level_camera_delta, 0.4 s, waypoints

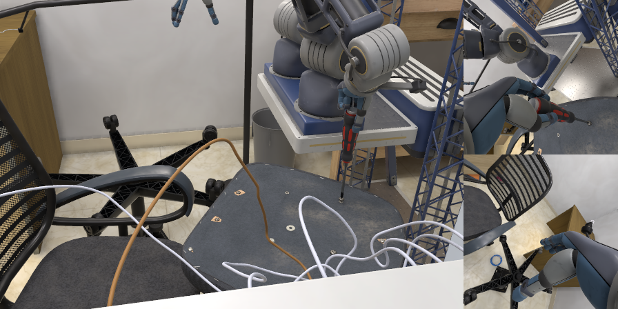R -89 337 1220, 0 100 0, -98 0 -18, 81, tips 13 -10 103, 18 89 104, 3 90 105, -11 90 102. L 245 434 855, 0 100 5, 2 5 -100, 21, tips 14 -20 104, 21 -52 105, 7 -55 105, -8 -36 47. Camera 1289, 0 51 86, 100 -1 0

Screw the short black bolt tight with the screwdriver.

R500500500500500500500 L497499502500397500485t500478493i499502499m498517492r500500500
